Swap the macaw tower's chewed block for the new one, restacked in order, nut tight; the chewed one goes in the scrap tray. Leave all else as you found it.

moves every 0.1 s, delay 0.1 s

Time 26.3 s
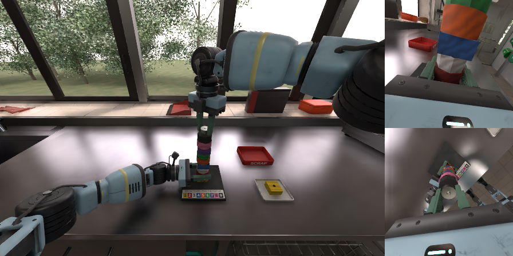C530 R509560349499600500588501453031e565511295 L517612350600500507507500400051e412585294

R500500501500445500500e503506503
R500500501500445500500
R500500501499446500500
R499500501499446500500
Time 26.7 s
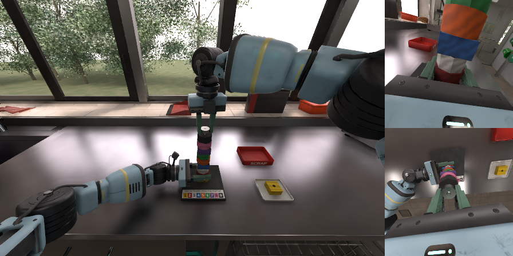C530 R509560349499600501597501524031e566514296 L517613350600500507507500400051e412586294

R499500501500445500500
R499500501500445501500
R499500501500445501500e502505502
R499500501500445501500
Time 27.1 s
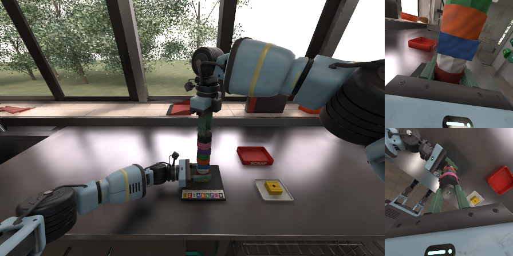C530 R509560349499600500548500588031e566517298 L517613350600500507507500400051e412586294

R499500500499445500500
R499500500499445500500
R499500500499445501500
R499500500499446501500
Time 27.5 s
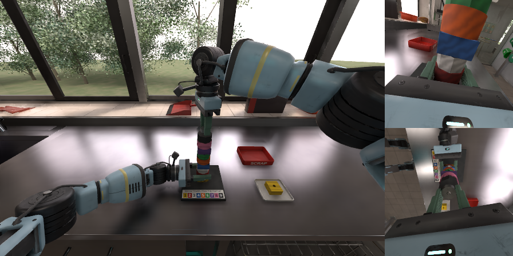C530 R509560349500600501467499594031e567520299 L517612350600500507507500400051e412585294

R499500500499446500500e499503501
R499500500499445500500
R499500500499445500500
R499500500500445500500
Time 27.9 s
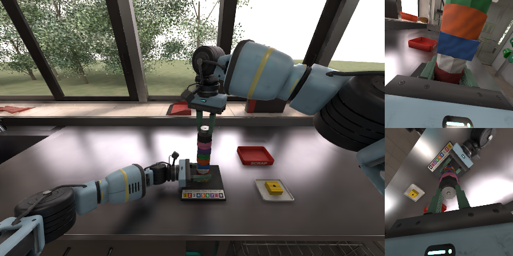C530 R509560349499600500404499529031e567522300 L517612350600500507507500400051e412585294

R500500499500445500500
R500500499500449500500
R500500499500468500500
R500500500500489500510
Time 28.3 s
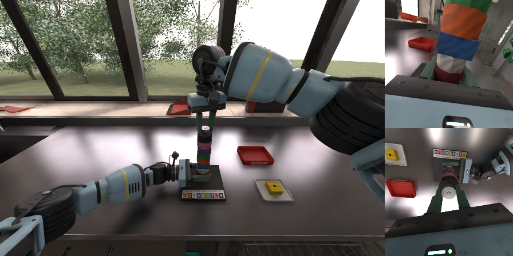C530 R509559348499600500408499460031e567524300 L517612350600500507507500400051e412585294

hold
hold
hold
hold
hold
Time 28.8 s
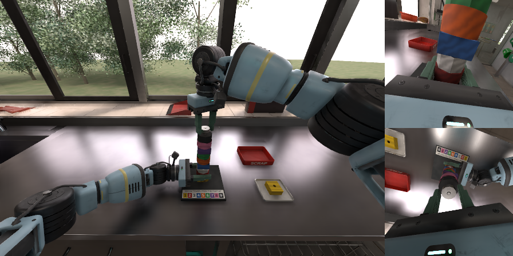C530 R509560349499600500413499451041e567524301 L517612350600500507507500400051e412585294

R500500500500523499509
R500500500500546499500e498494498
R500500499500554500500
R500500499500555500500
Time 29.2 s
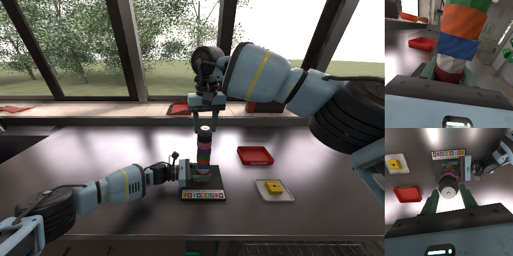C530 R509560349499600500400499504050e567523300 L517612350600500507507500400051e412586294

R500501500500555500500
R500500501501555500500e500494498
R500500500500555500500
R500500500500554500500
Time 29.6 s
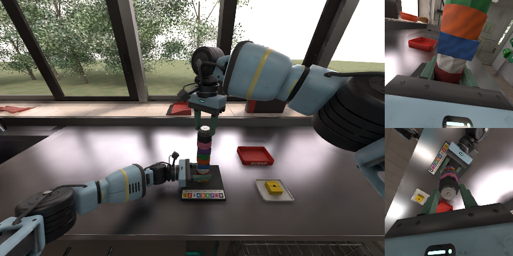C530 R509560349499600500429500570050e567521299 L517612350600500507507500400051e412585294

R500500500500554500500
R500499500501555500500e500491497
R500500500501555500500
R500500500500555500500
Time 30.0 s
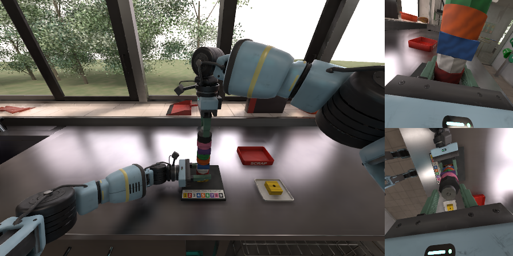C530 R509560349499600500504500600050e567519299 L517613350600500507507500400051e412586294

R500501500500555500500
R500499500500554500500e498491496
R500500499500554500500
R500500500500555500500
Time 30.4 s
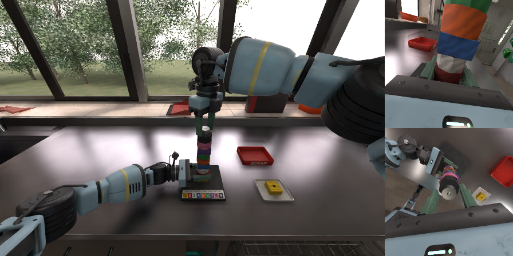C530 R509560349499600500577501564050e566516297 L517613350600500507507500400051e412585294

R500499500501555500500
R500500500500555500500
R500500500500554500500
R500500501500554500500e495490495
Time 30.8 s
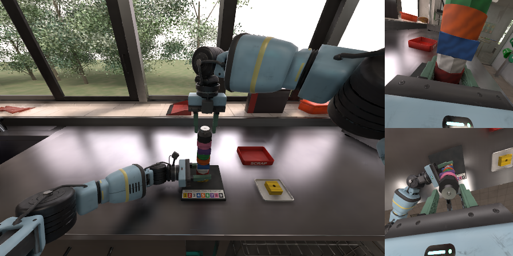C530 R509560349499600500597501476050e565512295 L517613350600500507507500400051e412586294

R500500500500555499500
R500499500500555500500
R500500500500554500500
R500500500500554500500
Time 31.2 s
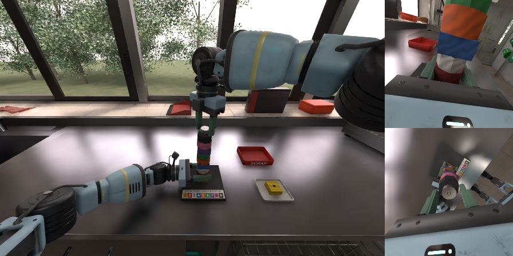C530 R509560349499600500556501417050e564509294 L517613350600500507507500400051e412586294

R500500500500555500500
R500500500500551500460
R500500500500531500460
R500499500500511500460
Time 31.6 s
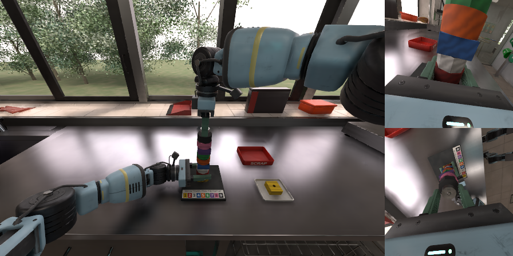C530 R509560349499600500484500401036e562506292 L517613350600500507507500400051e412586294

R500500500500502500469
R500500500500496500500
R500500500500477500500
R500500500500458500500e502504503
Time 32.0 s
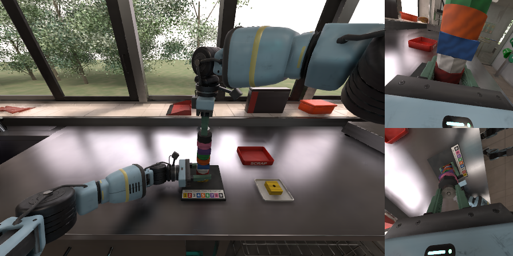C530 R509560349499600500486500401031e562506292 L517613350600500507507500400051e412586294

R500499500500449500500
R500499500500447500500
R500499500500447500500
R500499500500448500500
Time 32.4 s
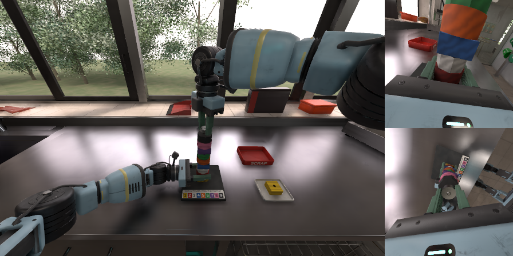C530 R509560349499600500559501419031e563508293 L517612350600500507507500400051e412585294

R500499500500448500500
R500499500500447500500
R500499500500447500500
R500499500500447500500
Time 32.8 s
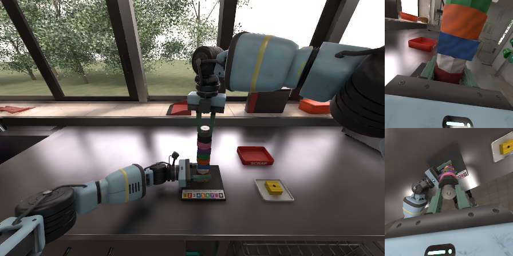C530 R509560348499600500599501486031e565512295 L517612350600500507507500400051e412585294

R500498500500448500500e501504502
R500498500500448500500
R500498500500447500500
R500498500499447500500
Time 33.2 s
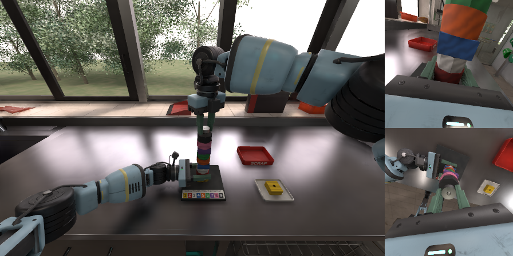C530 R509560348499600500579501561031e566515297 L517612350600500507507500400051e412585294

R500498500500447500500
R499498500500448500500
R499497500500448500500
R499497500500447500500e500502501
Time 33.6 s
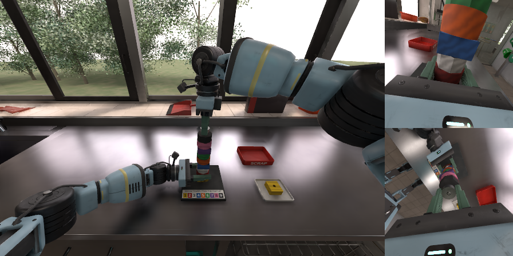C530 R509560349499600500501500600031e567519298 L517612350600500507507500400051e412585294

R500497500500447500500
R500497500500447501500
R500499499499447500500
R500501499499448500500
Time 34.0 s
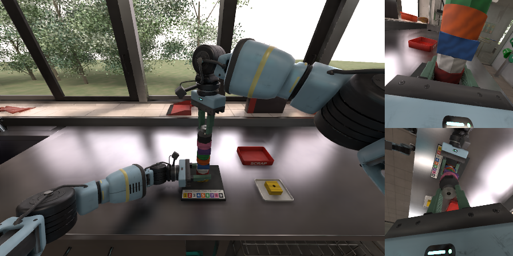C530 R509559349499600500436499577031e567520299 L517613350600500507507500400051e412586294

R500501500500448500500
R500500500500451500500
R500499500500469500500
hold
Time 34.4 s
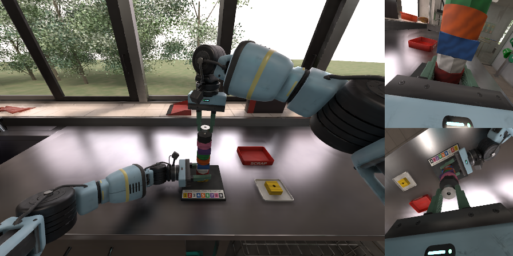C530 R509559349499600500401499514031e567523300 L517613350600500507507500400051e412586294

hold
R500500499500500500500
hold
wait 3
R500489500500514500500
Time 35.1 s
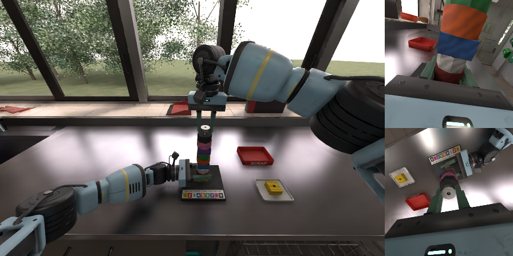C530 R509559349499600500401499510031e567523300 L517613350600500507507500400051e412586294

R503479500500527499500e495485494
R517480498500531500500e509486494
R533488497500532500500e529492493
R546494498500532500500e539495492
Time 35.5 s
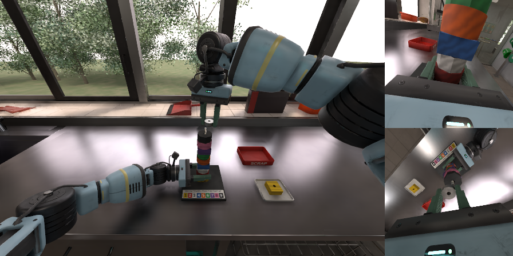C530 R515552348499600500412499547031e568519299 L517613350600500507507500400051e413586294

R551499497500532500500e542497491
R551505497499532500500e542500489
R549511497499532500500 L500498500
R542522497500532500500 L500491500
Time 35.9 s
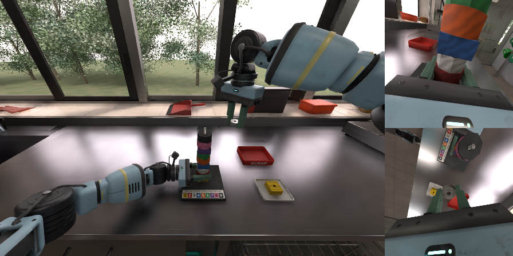C530 R539553347499600500449500586031e591518293 L517612350600500507507500400051e412585294

R533534497500531500500 L500481500
R520543498500531499500 L500470500
R510549499500529499500 L499462500
R503551500500518500500 L499457500
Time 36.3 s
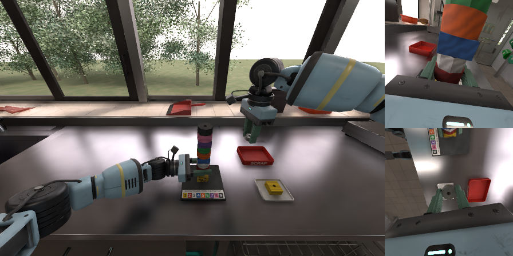C530 R548569346499600500489500599031e601523290 L517603350600500507507500400051e409582295

R501551500e507519502 L500454500e491471505
R500551500 L501453499e492469505
R500550499 L500454500e493470504
R500551499 L499460500e494474503
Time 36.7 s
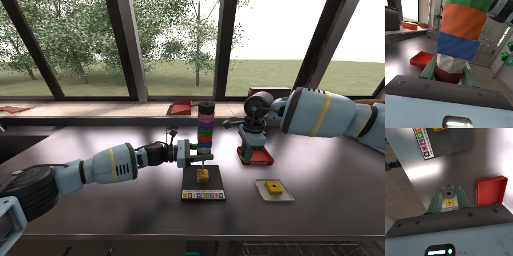C530 R549595346499600499499501600031e604535292 L517580350600500507507500400051e404566297

R500550500 L500463500
R500550500 L500472500
R500547500 L500480500
R500539499 L500490500
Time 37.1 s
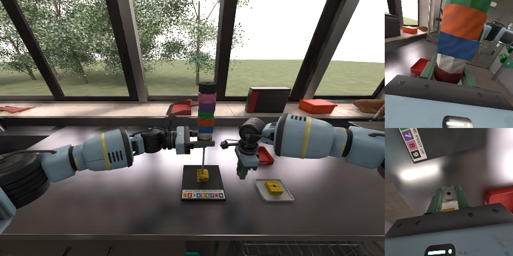C530 R549617346499600500499500600031e604545294 L517567350600500507507500400051e403558298

R500530499
R500520500
R500513500501500500525
R500506500
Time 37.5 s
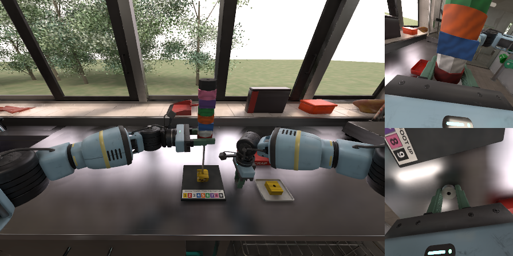C530 R549626346499600500500500600032e603550295 L517566350600500507507500400051e403558298

hold
hold
hold
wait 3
R499491500e499492500 L500489499
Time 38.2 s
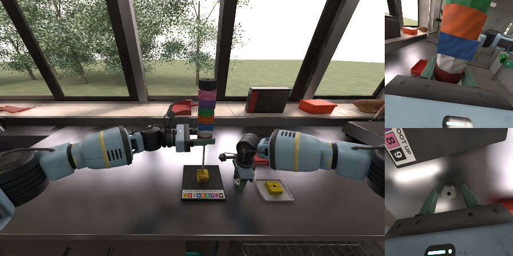C530 R549627346499600500499500600056e603551295 L517567350600500507507500400051e403558298

R498481500500500501520 L500478500
R491474500500500506500 L499467500
R483476500499500512500 L497465499
R474480502499500519500 L486471499
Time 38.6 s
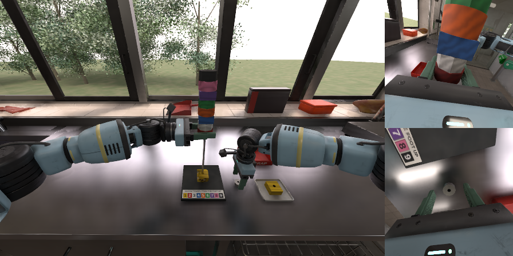C530 R546619346492600500499500600076e605547294 L517556350600499507507500400051e402550298

R468488503500500524500 L473483498
R464491503500500526500 L463493498e474493486
R464490503500500526500 L460496497e473495484
R465490503500500527500 L461499497e475497484
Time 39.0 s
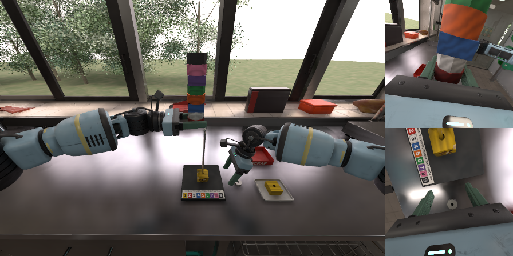C530 R534614347463593500499500600076e607552292 L507550350600500508508500400051e395547294

R466490502500500526500 L465500498
R472490502500500522500 L472499498
R478492502500500517500 L480499499
R488496501500500510500 L489500499
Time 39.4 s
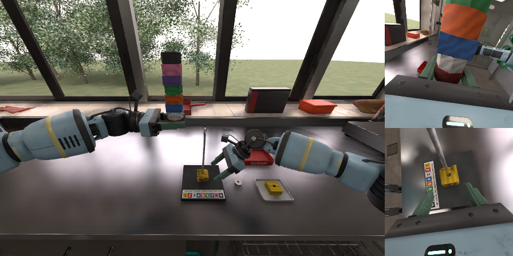C530 R520609349431573499499500600076e608562291 L491550348600500507507500400051e385546287

R496499500 L497500500
hold
hold
R495506500500501500500
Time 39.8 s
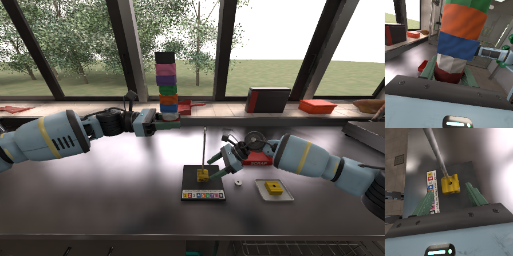C530 R517608349425566499499500600076e608565291 L489550348600500507507500400051e384547286

R488512501501501501500
R485515501
R484514501
R486512501
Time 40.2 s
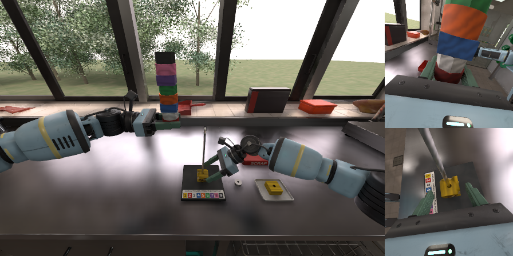C530 R512613349424565500500499600076e604568292 L489550348600500507507500400051e384547286

R488510500
R493506500
hold
hold
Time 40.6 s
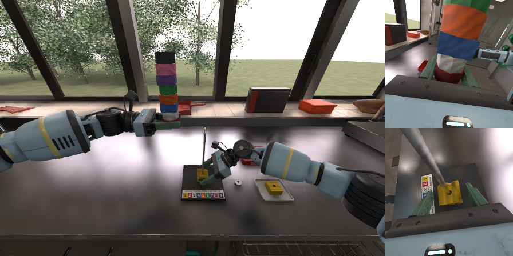C530 R507617349424566500500499600076e601570293 L489550348600500507507500400051e384547286

R501499499500500500460
R500499499500500500460
R500500500500500500460
R500500500500500500471
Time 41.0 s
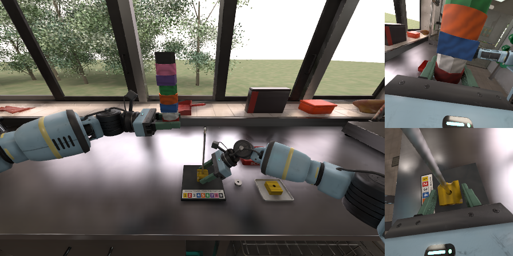C530 R507616349424566501500499600048e602570293 L489550348600500507507500400051e384547286

hold
hold
R500498500
R500488500
R500475500e504484502
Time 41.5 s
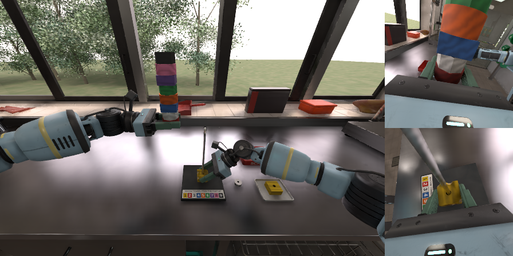C530 R507616349425566501500499600048e602570293 L489550348600500507507500400051e384547286

R500462500e505477502
R500453500e504475501
R500447501e503474501
R500447500e502474501
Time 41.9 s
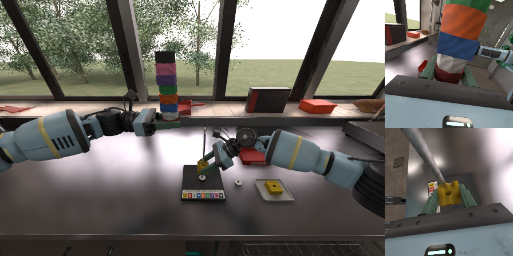C530 R508598349425566501500499600048e604558294 L489549348600500507507500400051e384547286

R500448500e500475501
R500446500e498474501
R500447500e497475501
R500448500500501500500e495475501
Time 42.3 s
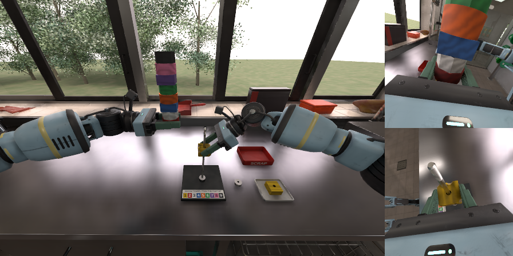C530 R508577349425566500500499600048e603549295 L489549348600500507507500400051e384546286

R500448500e494474500
R502448501
R515463507
R530475515
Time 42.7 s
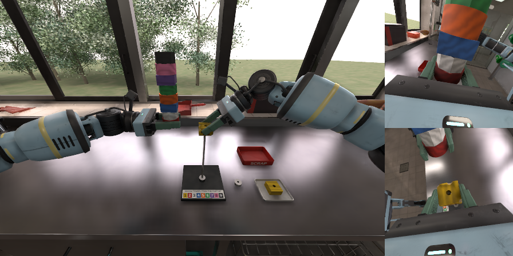C530 R508552349425566501500499600048e601537295 L489550348600500507507500400051e384547286

R542489521500501501500
R547502524500502500500
R546516525500506500500
R542525524500511500500
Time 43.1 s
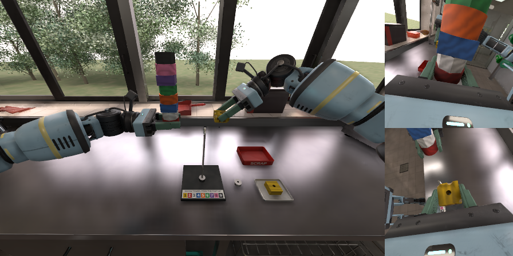C530 R524548358424565502502499600048e603537294 L489550348600500507507500400051e383547286

R540532522499514500500
R539534521500515500500
R538536521500515500500e518512489
R538536522500515500500
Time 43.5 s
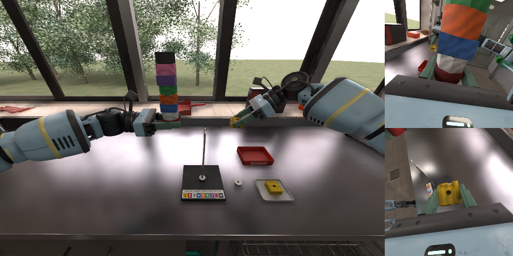C530 R542561368426565516521500598048e611544290 L489550348600500507507500400051e384547286

R538535522500516500500
R538535521500516500500
R539535521500515499500
R539535521500515499500
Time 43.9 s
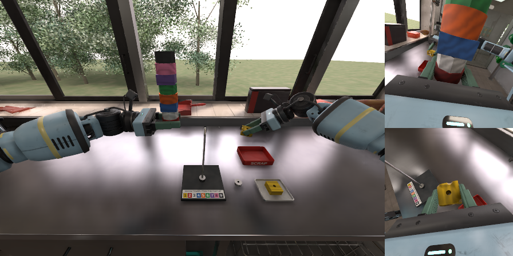C530 R561579379432565535546501589048e617551285 L489549348600500507507500400051e384546286

R538536521500516500500
R537537520500515500500
R531539517500512500500
R523540512500509500500
